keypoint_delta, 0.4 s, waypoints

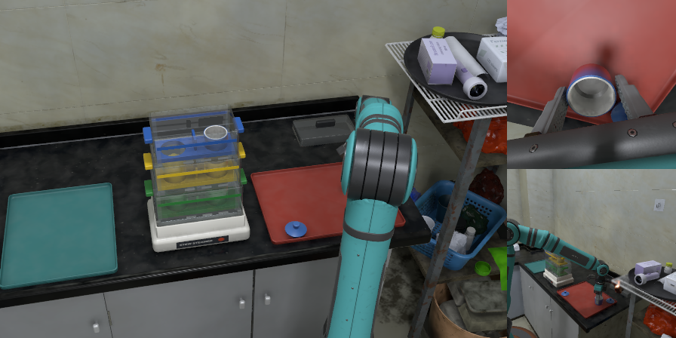R 325 1126 1293, 0 100 0, -70 0 71, 61. Base. Camera 1893, 2 65 76, 100 -2 0

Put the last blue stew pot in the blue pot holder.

R501499501487501511511500487 B500500500
